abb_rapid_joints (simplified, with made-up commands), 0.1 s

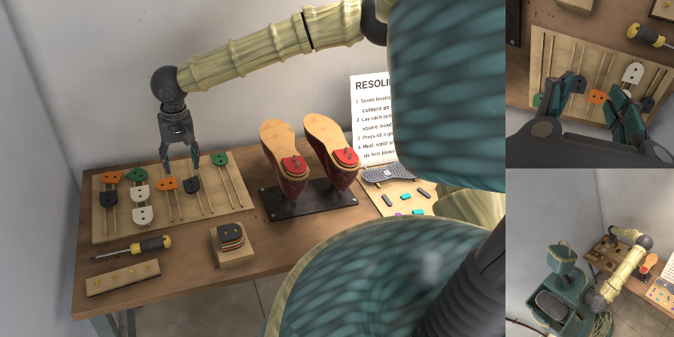R joints 114 16 58 93 -66 -66 73, 754 53 158, -1 -1 -100, 13 99 -1, 62. Torso joints 639. Base. Camera 2 204 822, 66 -32 -67, -41 -91 3
MoveAbsJ [114.1,15.8,57.7,93.3,-65.7,-66.3,73.0], v10, fine, tool0;
g_MoveTo 62.0;
Set_torso [638.5];
Set_base [0.0,0.0,0.0];

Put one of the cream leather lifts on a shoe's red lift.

MoveAbsJ [110.9,11.2,58.1,87.3,-66.2,-65.8,72.5], v300, fine, tool0;
Set_torso [640.3];
Set_base [0.2,0.0,0.0];
